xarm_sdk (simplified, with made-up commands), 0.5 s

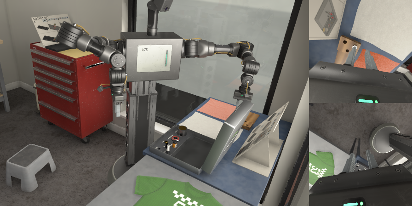R 398 -268 234, 0 0 -100, -100 0 0, 34. L 326 543 139, 1 -1 -100, -63 -77 0, 27. Base. Camera 1596 -469 916, -84 28 -45, 29 96 7
right.set_servo_cartesian([398.5, -268.1, 233.5, -179.8, 0.2, -89.8])
right.set_gripper_position(261)
left.set_servo_cartesian([326.3, 543.1, 138.9, 179.9, -0.5, -39.4])
left.set_gripper_position(210)
base.move(0.0, 0.0, 0.0)

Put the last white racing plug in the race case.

right.set_servo_cartesian([398.6, -268.2, 233.4, -179.8, 0.2, -89.8])
left.set_servo_cartesian([314.2, 578.9, 120.3, 180.2, -0.3, -36.1])
